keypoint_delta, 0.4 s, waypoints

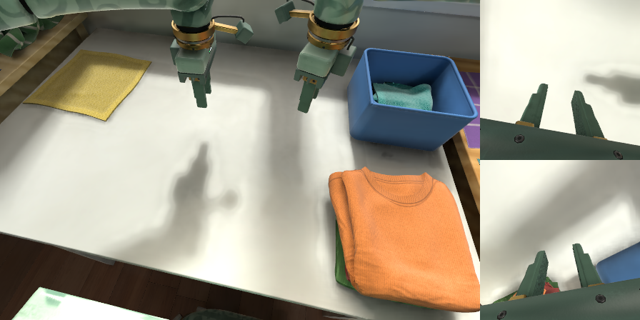R 135 321 348, 1 100 0, 51 0 86, 36. L -78 350 391, -1 100 -1, -13 -1 -99, 34. Base. Head 12 57. Camera 447, 0 84 54, 100 0 0

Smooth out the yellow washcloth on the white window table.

R488520501511500496492500505 L512504504498501502503500501 B500500500
